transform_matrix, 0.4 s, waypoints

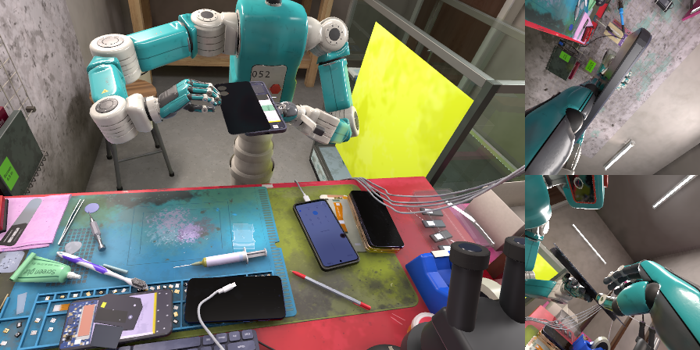R 339 -154 979, -11 91 -40, -5 40 91, 12, tips 10 20 82, 14 43 83, 3 42 83, -8 43 81, -18 44 72. L 331 -67 1001, 0 -47 88, 0 88 47, 19, tips 32 -70 49, 18 -96 63, 3 -101 67, -11 -95 65, -26 -81 57. Camera 834 -178 1273, -71 19 -68, 16 98 10
right matrix: -0.993 -0.047 -0.108 0.339 -0.118 0.401 0.908 -0.154 0.000 0.915 -0.404 0.979; gripper: 0.012; thumb: 0.010 0.020 0.082; index: 0.014 0.043 0.083; middle: 0.003 0.042 0.083; ring: -0.008 0.043 0.081; little: -0.018 0.044 0.072
left matrix: 1.000 0.003 -0.004 0.331 -0.005 0.882 -0.472 -0.067 0.003 0.472 0.882 1.001; gripper: 0.019; thumb: 0.032 -0.070 0.049; index: 0.018 -0.096 0.063; middle: 0.003 -0.101 0.067; ring: -0.011 -0.095 0.065; little: -0.026 -0.081 0.057

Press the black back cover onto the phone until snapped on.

right matrix: -0.993 -0.056 -0.104 0.342 -0.118 0.449 0.885 -0.139 -0.003 0.892 -0.453 0.980; gripper: 0.013; index: 0.014 0.043 0.082; middle: 0.003 0.041 0.083; little: -0.019 0.044 0.072
left matrix: 1.000 0.002 -0.005 0.330 -0.005 0.882 -0.472 -0.067 0.003 0.472 0.882 1.002; ring: -0.011 -0.096 0.064; little: -0.026 -0.081 0.056
